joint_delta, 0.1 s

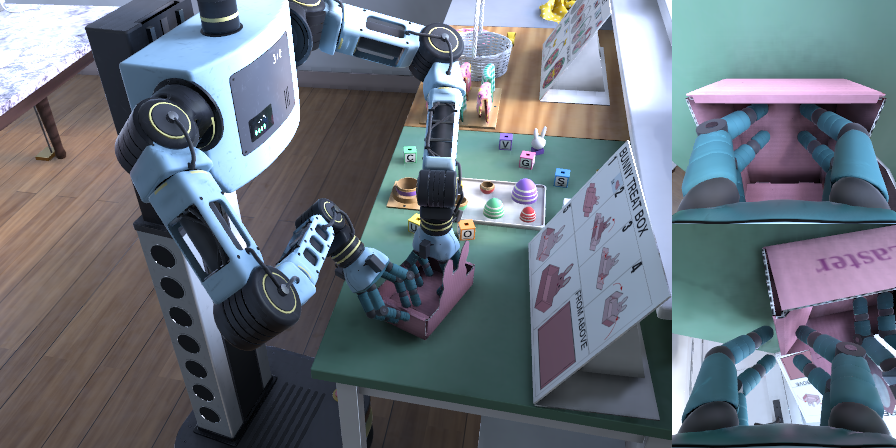R joints 49 27 -108 118 -4 -93 35, 369 -50 795, 70 -3 -71, 25 95 21, 22, tips 19 -18 131, 19 20 131, -19 18 131, -19 -18 131. L joints 73 28 -111 99 68 -65 -116, 390 83 756, 0 0 -100, 97 -25 0, 32, tips 18 24 131, 19 -24 131, -19 -24 131, -19 24 131. Torso joints 713. Base. Camera 647 -873 1648, -35 72 -60, 92 39 -7

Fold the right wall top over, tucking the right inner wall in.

R484487464483415471541498t500500500i500498500m500500500r500500500 L490495495486495509497502t500502501i500499500m500496502r500503501 B500500500
